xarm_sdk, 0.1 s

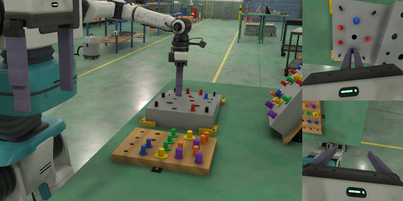R 288 -310 244, 0 0 -100, 0 -100 0, 128. L 369 496 49, 1 0 -100, 26 -97 0, 11. Base. Camera 618 -824 413, -25 92 -29, 96 27 3
right.set_servo_cartesian([287.5, -310.2, 243.7, -179.9, -0.1, 0.0])
right.set_gripper_position(850)
left.set_servo_cartesian([368.9, 495.6, 48.6, -179.9, -0.5, 15.1])
left.set_gripper_position(72)
base.move(0.0, 0.0, 0.0)

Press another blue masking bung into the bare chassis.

right.set_servo_cartesian([288.8, -308.7, 244.4, -180.0, 0.0, 0.0])
left.set_servo_cartesian([369.0, 495.7, 48.1, -180.0, -0.1, 15.1])
left.set_gripper_position(152)
base.move(0.0, 0.1, 0.0)
